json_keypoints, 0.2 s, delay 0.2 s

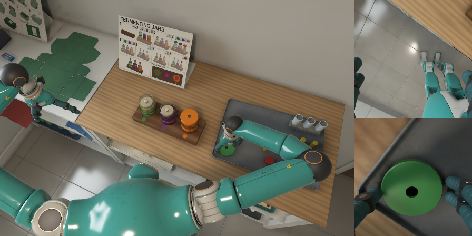R 288 -389 28, -1 0 -100, 32 -95 -1, 83, tips 0 -50 146, 12 51 147, -12 51 147. L 397 272 340, 0 0 -100, 0 -100 0, 126, tips 0 75 145, 12 -74 147, -12 -74 147. Base. Camera -73 -181 1088, 46 1 -89, -11 -99 -7
{"right": {"points": [290.0, -389.4, 148.3, 271.8, -340.0, 28.8, 305.0, -437.8, 27.9], "thumb": [0.0, -49.8, 146.0], "index": [11.5, 50.6, 147.3], "middle": [-11.5, 50.6, 147.3]}, "left": {"points": [397.1, 272.0, 460.5, 397.3, 199.1, 340.4, 396.9, 345.2, 340.5], "thumb": [0.0, 75.1, 145.5], "index": [11.5, -74.0, 146.6], "middle": [-11.5, -74.0, 146.6]}, "base": [0.0, 0.0, 0.000]}

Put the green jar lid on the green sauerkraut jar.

{"right": {"points": [289.8, -389.2, 141.3, 270.9, -337.3, 21.7, 306.0, -440.5, 21.0], "thumb": [0.0, -53.8, 145.0], "index": [11.5, 52.6, 146.3], "middle": [-11.5, 52.6, 146.3]}, "left": {"points": [397.0, 272.1, 460.5, 397.2, 199.2, 340.4, 396.8, 345.3, 340.6]}, "base": [-0.1, 0.0, 0.000]}
